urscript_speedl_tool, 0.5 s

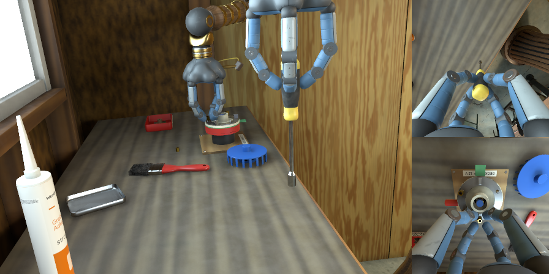R -23 335 1201, 0 100 -1, -65 0 -76, 21, tips 0 -20 179, 21 -1 179, 0 20 179, -20 0 178. L 130 133 653, 0 100 0, 21 0 98, 26, tips 0 23 177, 22 0 178, 0 -23 178, -21 0 177. Base. Camera 1383, -3 32 95, 100 9 0

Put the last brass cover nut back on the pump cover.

speedl(in_tool([-0.041, 0.074, -0.057, 0.00, 0.00, -0.36]), a=5) # right
rq_move(224) # right
set_thumb([0.000, -0.003, 0.001]) # right
set_index([0.001, 0.002, 0.001]) # right
set_middle([0.000, 0.002, 0.000]) # right
set_ring([-0.004, 0.000, 0.002]) # right
speedl(in_tool([-0.001, 0.001, 0.000, 0.00, 0.00, 0.00]), a=5) # left
rq_move(240) # left
set_thumb([0.000, 0.000, 0.000]) # left
set_index([0.000, 0.000, 0.000]) # left
set_middle([0.000, 0.000, 0.000]) # left
set_ring([0.000, 0.000, 0.000]) # left
set_base([0.000, 0.000, 0.000])
